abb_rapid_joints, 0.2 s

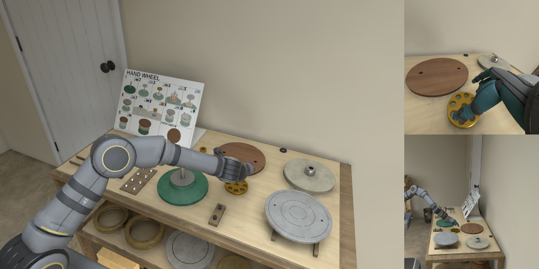R joints 12 48 -34 78 86 36 -33, 618 -268 81, 41 40 -82, 70 -72 0, 50, tips 13 -3 104, 12 82 105, 5 36 62. Torso joints 451. Base. Camera -71 -422 701, 77 33 -55, 41 -91 2
MoveAbsJ [12.2,47.8,-33.7,78.4,85.5,36.3,-32.9], vmax, fine, tool0;
g_MoveTo 50.3;
Set_thumb [12.7,-3.5,104.5];
Set_index [12.2,82.5,105.3];
Set_middle [5.1,36.4,62.3];
Set_torso [450.8];
Set_base [0.0,0.0,0.0];

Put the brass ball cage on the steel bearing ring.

MoveAbsJ [12.2,47.8,-33.7,78.3,85.4,36.3,-32.7], vmax, fine, tool0;
Set_thumb [12.9,-3.6,104.5];
Set_index [12.2,83.0,105.3];
Set_middle [5.1,36.3,62.2];
Set_base [-0.2,-0.2,0.0];
